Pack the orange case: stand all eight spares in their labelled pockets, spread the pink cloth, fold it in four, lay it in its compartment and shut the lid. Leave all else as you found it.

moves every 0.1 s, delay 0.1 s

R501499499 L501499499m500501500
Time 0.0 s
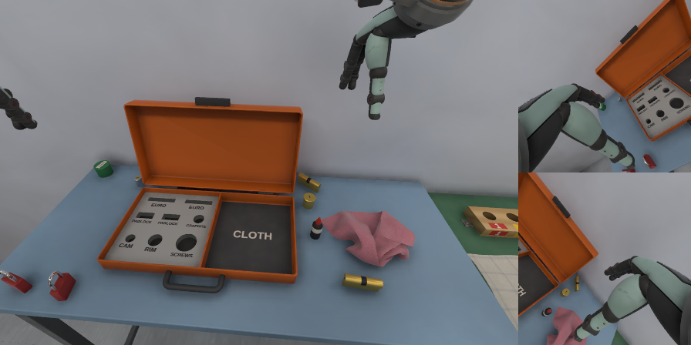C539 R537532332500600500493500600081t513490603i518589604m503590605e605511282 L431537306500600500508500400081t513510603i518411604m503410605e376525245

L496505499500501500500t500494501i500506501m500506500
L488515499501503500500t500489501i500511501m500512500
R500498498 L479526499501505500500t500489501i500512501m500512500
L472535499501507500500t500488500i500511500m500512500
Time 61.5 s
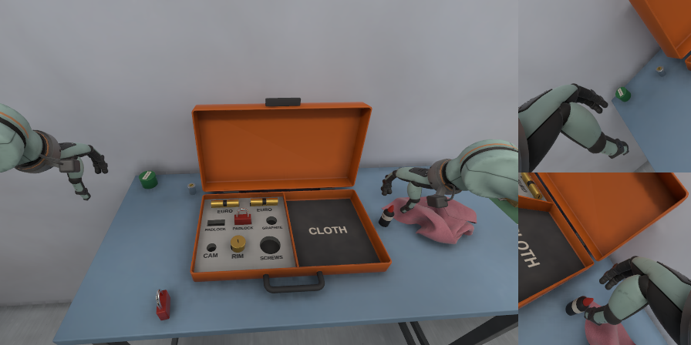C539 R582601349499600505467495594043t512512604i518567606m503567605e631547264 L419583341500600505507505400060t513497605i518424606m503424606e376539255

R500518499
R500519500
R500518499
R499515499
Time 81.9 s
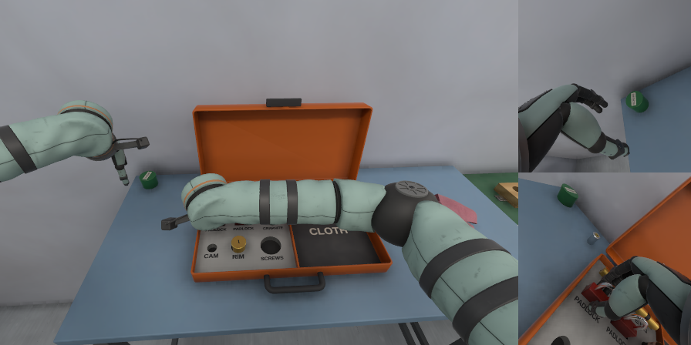C539 R477613344499600506490494599022t512521605i518555605m503555605e555566307 L421595364498600504551505414063t512499605i518423606m503423606e393548279

R512463498500497500500t500494500i500507500m500508500 L504512528501483501500
R523460497500496500500t500490500i500511500m500511500 L504512526501484501500
R535467497500495501500i500509500 L504513520501488500500
R544477496500495500500 L502514513501492500500
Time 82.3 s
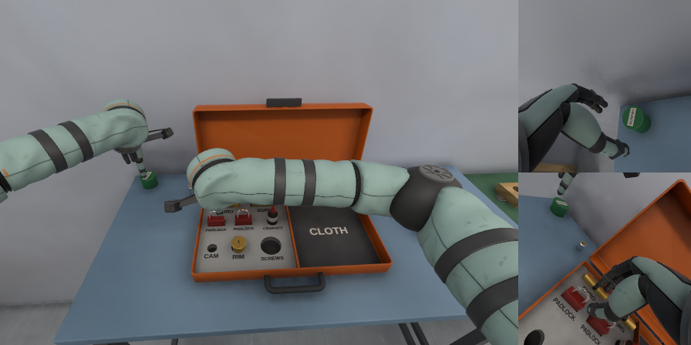C540 R483599344499600506486494599033t512517605i518562605m503563605e561558309 L422601377496600503571505430063t512499605i518423606m503423606e408552291

R549484495500495500500 L501508506
R551489496500495500500
R551491496500495499500
R551491495500496499500 L500498498
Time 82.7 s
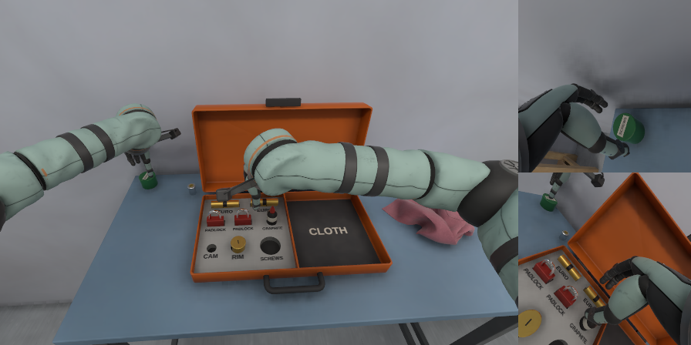C540 R503592343498600507478493597044t512511605i518567605m503568605e583555306 L422606381496600503576505435063t512499605i518423606m503423606e414555294

R551491495500496500500
R551491496500495500500
R551492496500495500500
R550491496500495500500
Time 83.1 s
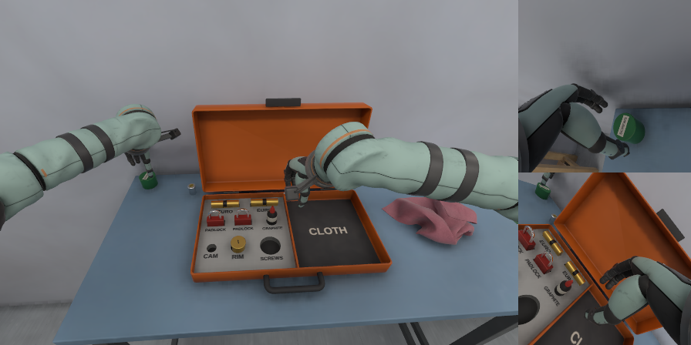C539 R525589341497600507471492595044t512511605i518567605m503568605e605553295 L422606381496600504576505435063t512499605i518423606m503423606e414555294

R550491496500496500500
R550491496500496500500
R549491496500495499500
R549491496500495499500
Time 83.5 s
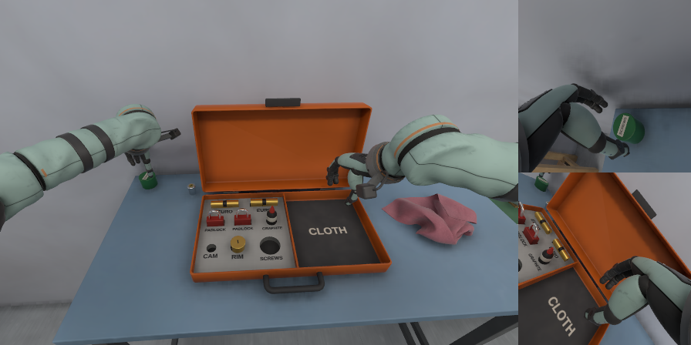C539 R547585340496600508465492593044t512511605i518567605m503568605e622549279 L422606381496600504576505435063t512499605i518423606m503423606e414555294

R549490496500496500500
R547490496500496500500
R539492497500496500500
R529494498500497500500
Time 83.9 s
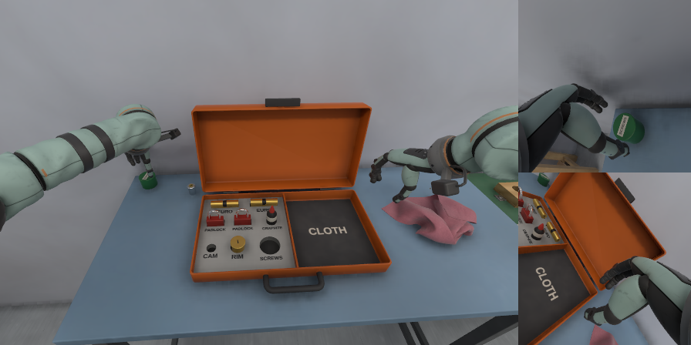C539 R568582339496600508458491590044t512511605i518567605m503568605e631540261 L422605381496600504576505435063t512499605i518423606m503423606e414555294

R515496498
R504498499500500499500
hold
hold
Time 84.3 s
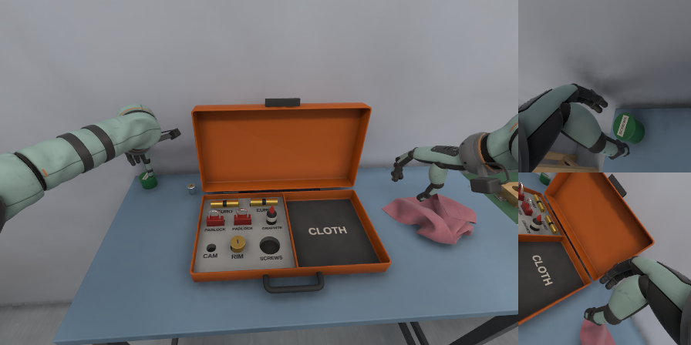C539 R576580339496600508456491589044t512511605i518567605m503568605e632537255 L422606381496600504576505435063t512499605i518423606m503423606e414555294

hold
hold
R498499498
R498499497 L498498499
hold
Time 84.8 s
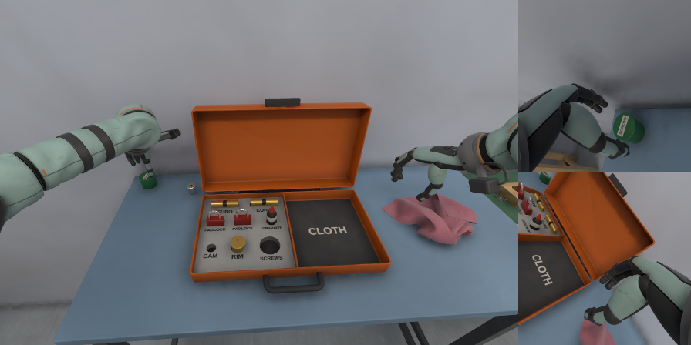C539 R576581339496600508456491589044t512511605i518567605m503568605e632537255 L422605381496600504576506435063t512499605i518423606m503423606e414555294

hold
R499498499
hold
L500505499
L500515500
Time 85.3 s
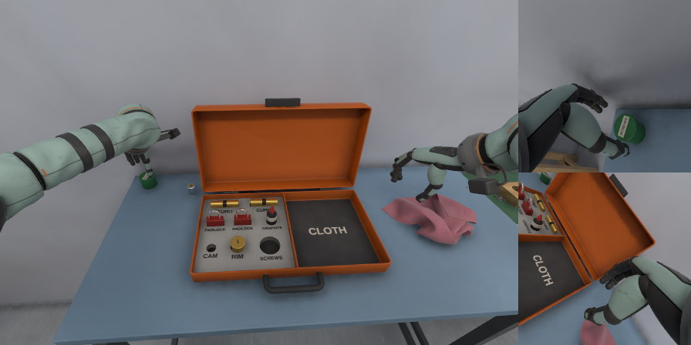C539 R576581339496600507456491589044t512511605i518567605m503568605e632537255 L422606381496600504576506435063t512499605i518423606m503423606e414555294

L499521501
L499521502
L499514501
L500505499
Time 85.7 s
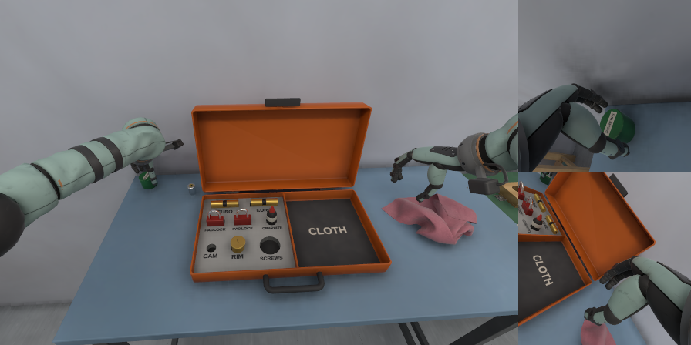C539 R576581339496600507456491589044t512511605i518567605m503568605e632537255 L422615382496600503576505435063t512499605i518423606m503423606e416560295

hold
L500498499500500500500
Lt500496500i500503500m500505500
hold
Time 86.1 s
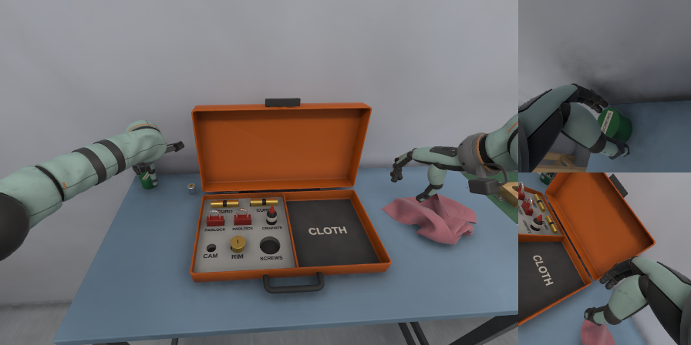C539 R576581339496600508456491589044t512511605i518567605m503568605e632537255 L422616383496600503576505435063t512499605i518423606m503423606e417561295

L499499498i500503500
Lt500496500i500503500m500505500
L499498498t500496500i500504500m500505500
Lt500496500m500505500
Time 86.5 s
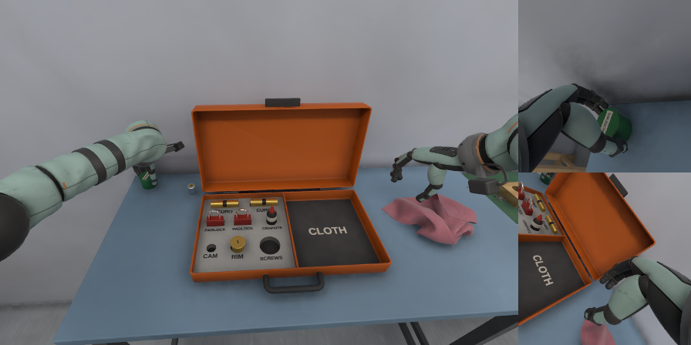C539 R576581339496600507456491589044t512511605i518567605m503568605e632537255 L422616383496600503576505435053t513494605i518427606m503430606e417561295

Lt500496500i500504500m500506500
Lt500496500i500504500m500506500
Lt500496500i500504500m500506500
Lt500496500i500505500m500501500
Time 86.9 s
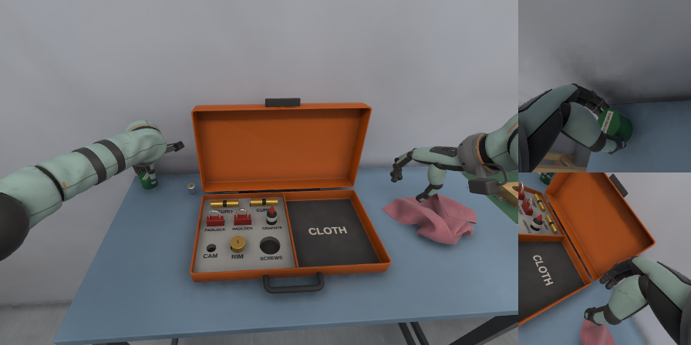C539 R576581339496600507456491589044t512511605i518567605m503568605e632537255 L422616383496600503576505435044t513490605i518432606m503436606e417561295

Lt500501500i500505500
Li500506500m500500499
Lt500499500i500501500m500502499
Lt500493499i500503499m500503499
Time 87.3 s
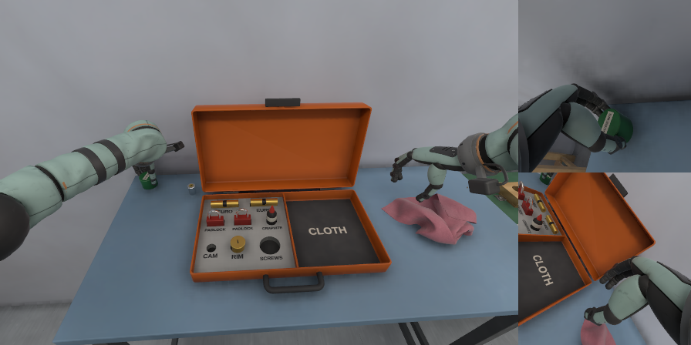C539 R576581339496600507456491589044t512511605i518567605m503568605e632537255 L422615383496600503576505435042t513491605i518437606m503436605e417561295

Lt501487499i500505499m500504499
Lt501485498i499507498m500505499
L499490498
L499476497i499508499m500507499e497486500
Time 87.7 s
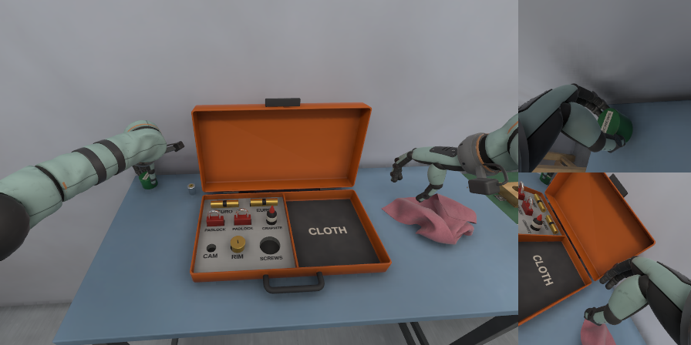C539 R576581339496600507456491589044t512511605i518567605m503568605e632537255 L422615383496600503576505435039t513488605i518437605m503437605e417561295

L500462495
L500451494
L501451487500502500500
L502459475500504500500
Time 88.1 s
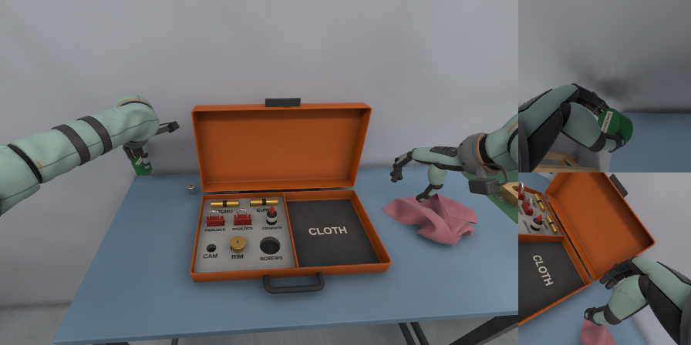C539 R576581338496600507456491589044t512511605i518567605m503568605e632537255 L422598381496600504576506435038t513488604i517437606m503438606e414553294

L511474466499507500500
L526488465499510500500
L539497468499512500500e492493494
L546500472499512500500
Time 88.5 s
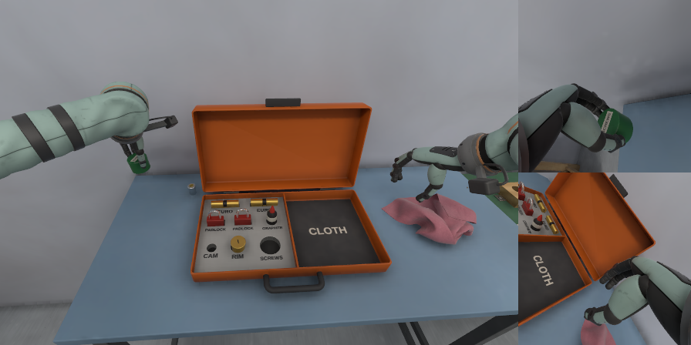C539 R576581339496600508456491589044t512511605i518567605m503568605e633537255 L430589368496600504567506426038t513488604i517437606m503438606e403546288

L549499474499512499500
R500499499 L550500474499512499500
L550500474499512499500t499487498m501506498
L549499475500511500500
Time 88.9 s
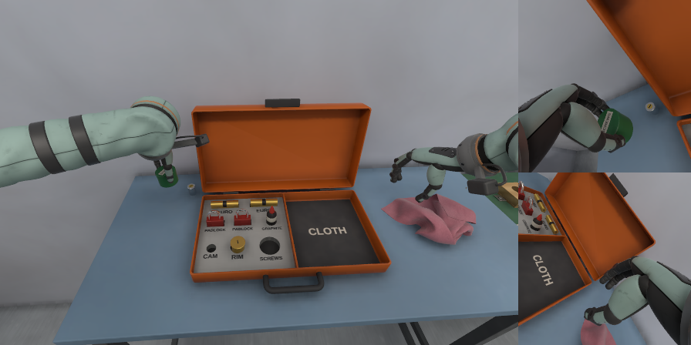C539 R576581339496600507456492589044t512511605i518567605m503568605e632537255 L452590357497600505552506415038t513488604i517437606m503438606e404544289

L549499475500511500500
L549499475499512499500
L548499475499512499500
L548499475500512500500
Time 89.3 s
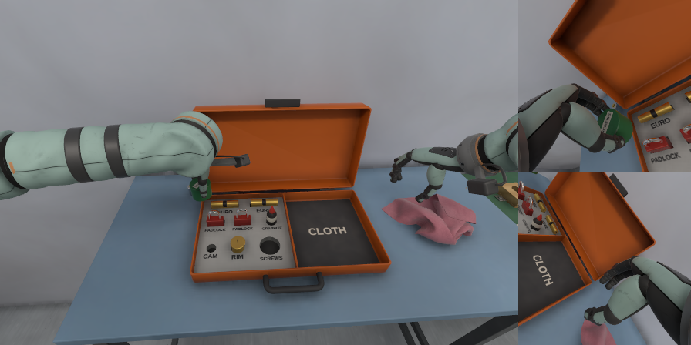C539 R576581339496600507456491589044t512511605i518567605m503568605e632537255 L473590347498600505536505407039t512489604i517437606m503438605e412543293

L548498475500512500500
L548498475499511499500
L546502476500512499500
L541508478500513499500
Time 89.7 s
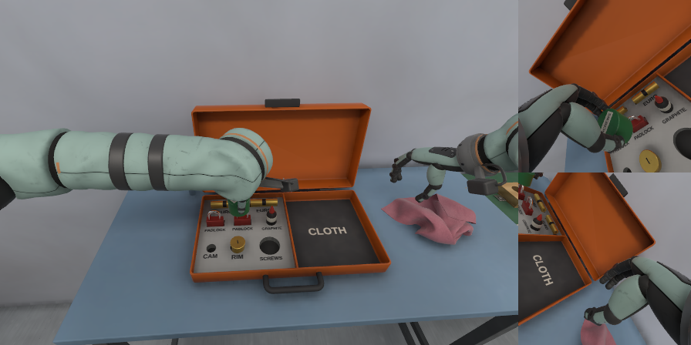C539 R576581339496600507456491589044t512511605i518567605m503568605e632537255 L495590337498600505520505402039t512489604i518437606m503438605e425542298

L532514482500510499500
L521518488
L511521493500501500500
L505523495
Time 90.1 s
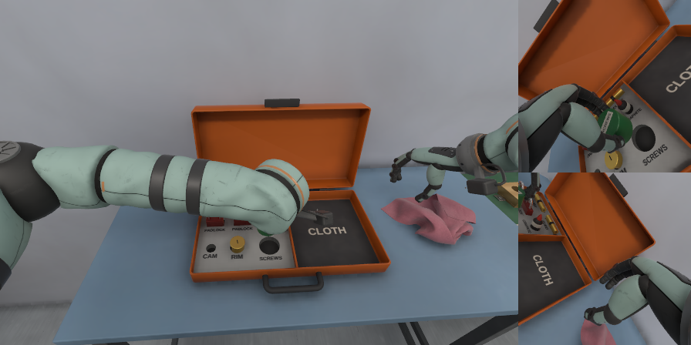C539 R576581339496600507456491589044t512511605i518567605m503568605e632537256 L508597330499600505508505400039t512489604i518437606m503438605e435546300

L502524497
L500523498
L499516499
L499506499
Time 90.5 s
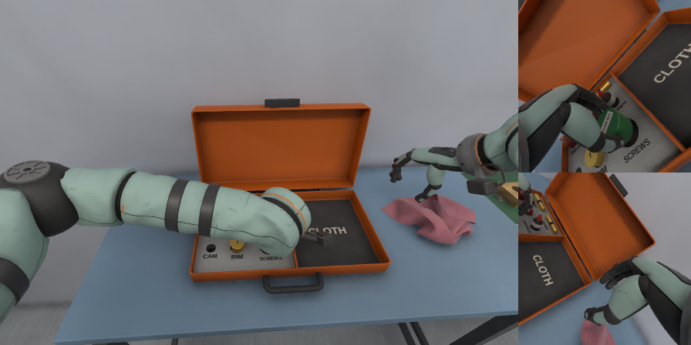C539 R576581339496600507456491589044t512511605i518567605m503568605e632537255 L509608330499600505508505400039t512489604i518437606m503438605e437553300

hold
hold
L500499498502500502500
L501500498504500504500
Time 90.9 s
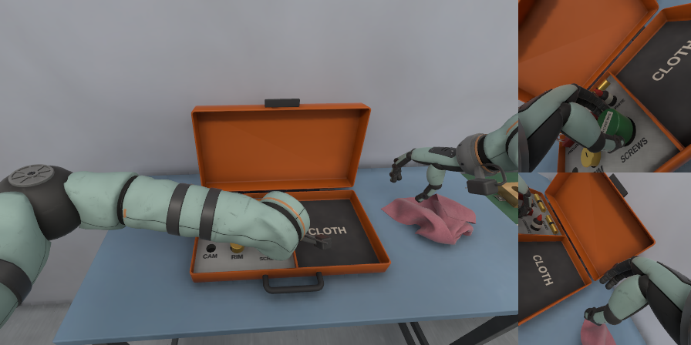C539 R576581339496600508456491589044t512511605i518567605m503568605e632537256 L509609330499600506508506401039t512489604i518437606m503438605e437554300

hold
L499499499501500501500
L499500499
L499501499t501487498
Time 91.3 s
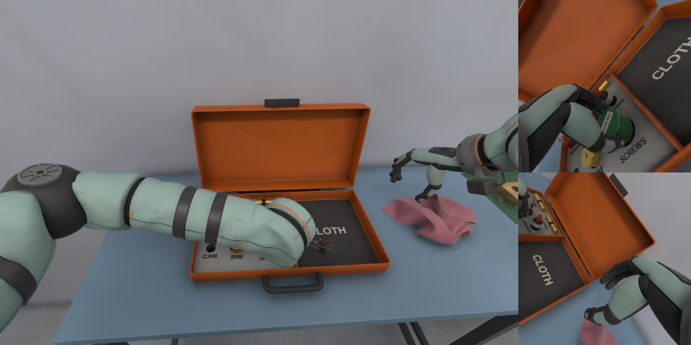C539 R576581339496600507456491589044t512511605i518567605m503568605e632537256 L509610330495599509508509401039t512489604i518437606m503438605e439554301

L499501498
L499501498
L499502499
L499503499
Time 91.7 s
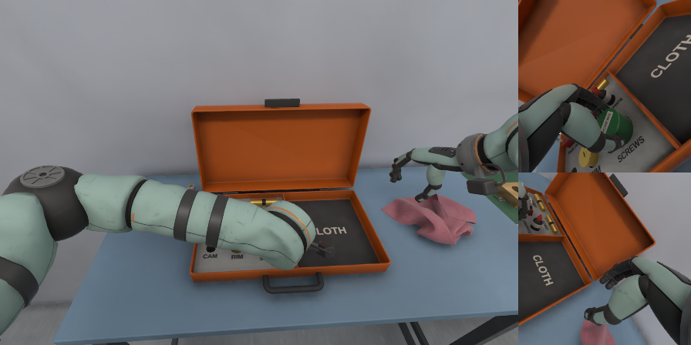C539 R576581339496600508456491589044t512511605i518567605m503568605e632537256 L510611330495599509508509401039t512489604i518437606m503438605e440555300

L499504499
L499505499
L499503499
hold
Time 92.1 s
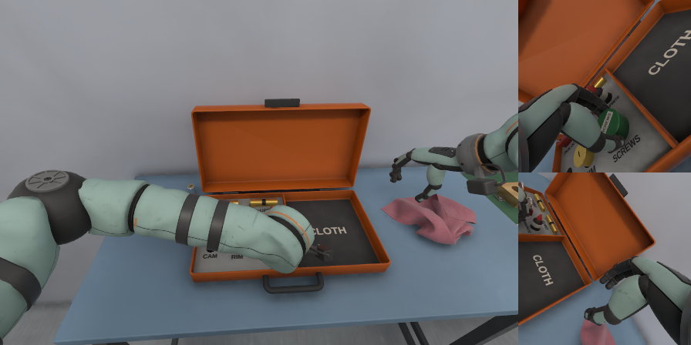C539 R576581339496600507456491589044t512511605i518567605m503568605e632537255 L509614330495599509508509401039t512489604i518437606m503438605e440557300

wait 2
L499499498t501493499i500504499m500503499
Lt501500500i500501500m500501500
Lt500501500i500499500m500499500
Lt500501500i500498500m500498500
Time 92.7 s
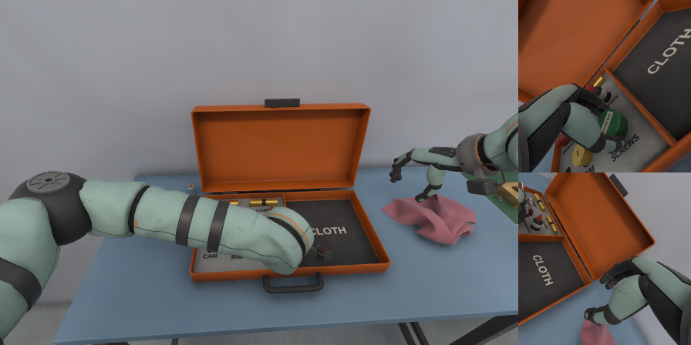C539 R576581339496600507456491589044t512511605i518567605m503568605e632537255 L509614330495599509508509401040t513490604i518437606m503437606e440557300

Lt499502500i500497500m500497500
Lt500502500i500497500m500497500
Lt500506500i500492500m500492500
L499498499t500503500
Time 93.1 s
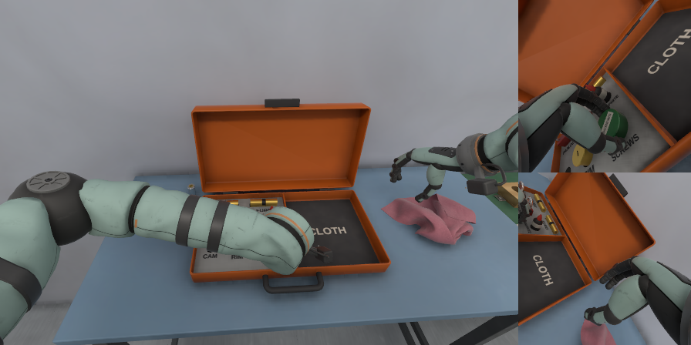C539 R576581339496600508456491589044t512511605i518567605m503568605e632537256 L509614330495599509508509401046t513492604i518434606m503434606e440557300

Lt500501500i500495500
hold
L499491499
L498479499t500499500
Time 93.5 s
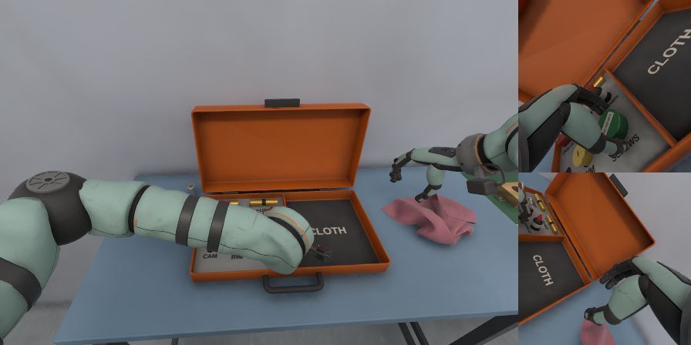C539 R576581339496600507456491589044t512511605i518567605m503568605e632537256 L509614330495599509508509401054t513495604i518428606m503428606e440557300

L493468502t500494500i500504500m500505500
L484462506t500494500
L472467510t500494500m500505500
L461479515499500499500t500495500i500504500m500504500
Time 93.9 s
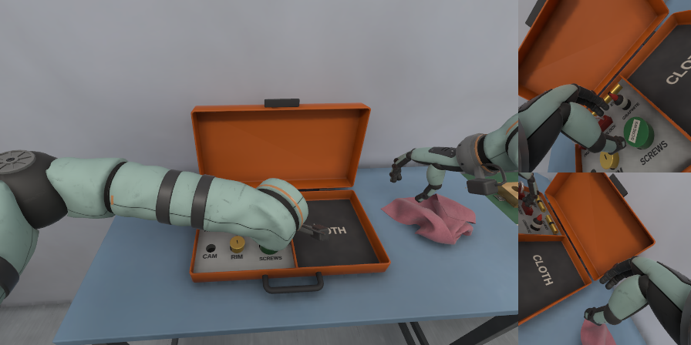C539 R576581339496600508456491589044t512511605i518567605m503568605e632537256 L506602331495599509508509401047t513491604i518430606m503431606e435549300

L455490518t500499500i500501500m500501500
L453496519t500495499i500504499m500502499
L453498519500500499500t500501500i500501500
L453498519t500496500i500504500m500503500
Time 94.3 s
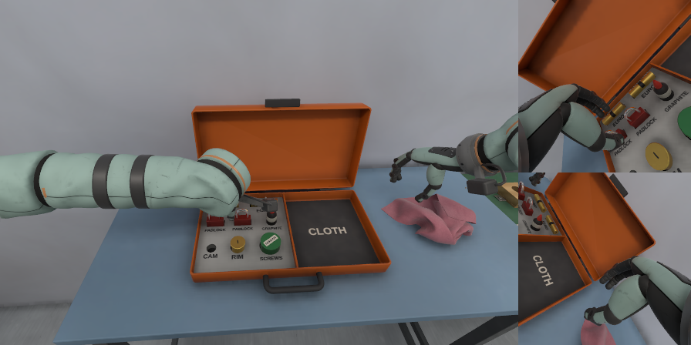C539 R576581339496600507456491589044t512511605i518567605m503568605e632537255 L486597340496600508508508401039t513486604i518434605m503434605e418548296

L453498519499500499500t500501500i500500501m500499500
L453499519i500501500m500500501
L455499520t500501500
L457499523500500499500
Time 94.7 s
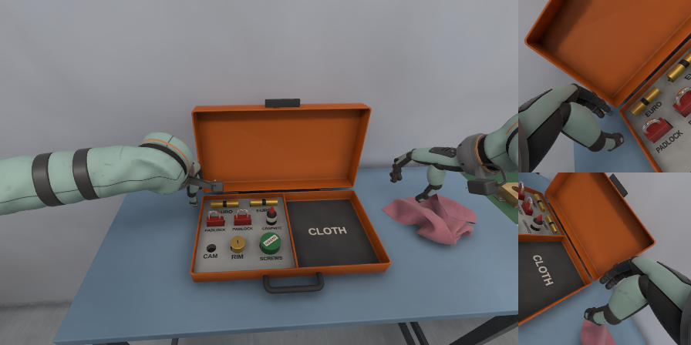C539 R576581339496600508456491589044t512511605i518567605m503568605e632537255 L465597349498600506508507401038t513486604i518435606m503435605e402550288

L466499531
L482498541500500499500
L497504543
L507512540500500500500
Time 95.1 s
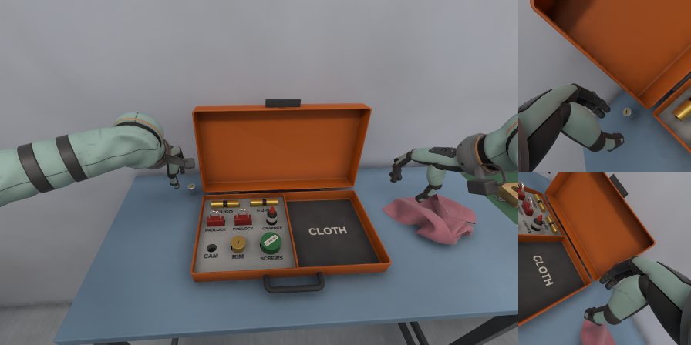C539 R576581339496600508456491589044t512511605i518567605m503568605e633537256 L453597364500600505507505400038t513486604i518436605m503435606e399552286

L508518529500500500500
L505522514
L502518503
L501508499
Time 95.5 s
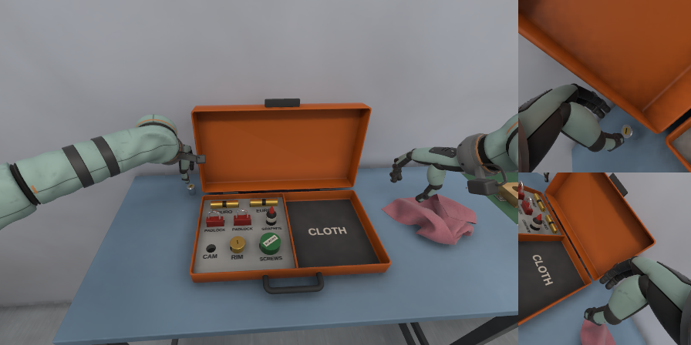C539 R576581339496600507456491589044t512511605i518567605m503568605e632537255 L455606374500600504507504400038t513486604i518436605m503435606e408557291

hold
hold
hold
hold
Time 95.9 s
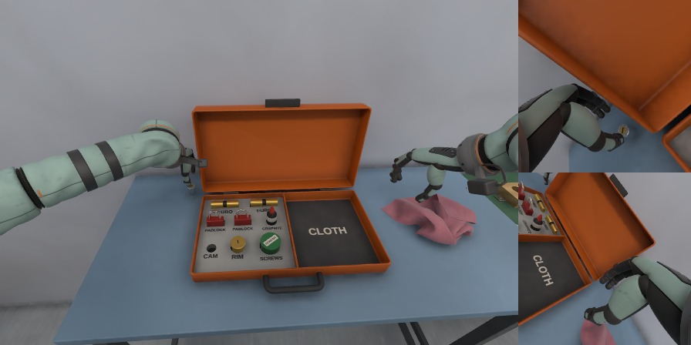C539 R576581339496600508456491589044t512511605i518567605m503568605e632537255 L456607375500600505507505400038t513486604i518436605m503435606e409559292

L499509498
L499519498
L500521499
L500518499
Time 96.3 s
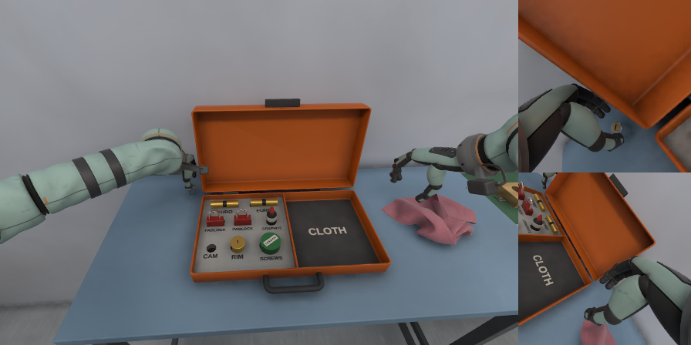C539 R576581339496600508456491589044t512511605i518567605m503568605e632537255 L456613375500600505507505400038t513486604i518436605m503435606e409561291

L499510498
hold
hold
Lt500498501i500503500m500504500
Lt500495501i500505500m500506500
